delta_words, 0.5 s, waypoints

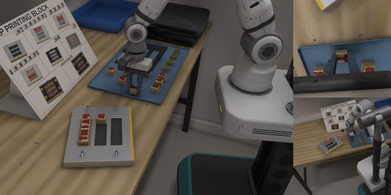R -14 626 917, 1 100 0, -93 1 35, 25. Camera 655, 3 59 81, 100 -5 0

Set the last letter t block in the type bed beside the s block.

R left 18 up 46 near 38 ccw 1 close 6
